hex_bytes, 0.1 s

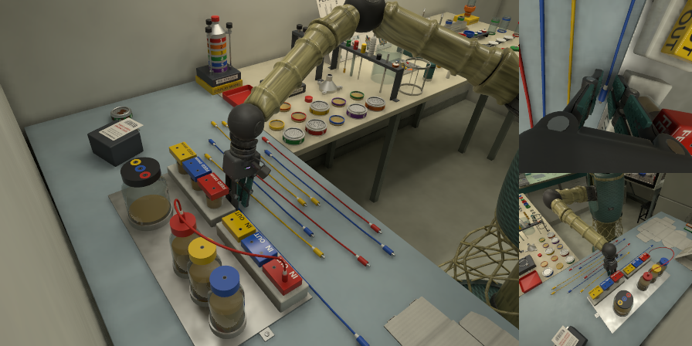R -53 707 769, -11 99 -7, -81 -13 -57, 20. Camera 737, 1 63 78, 100 -1 0

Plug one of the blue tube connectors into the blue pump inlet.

8077EB81085080480ED11
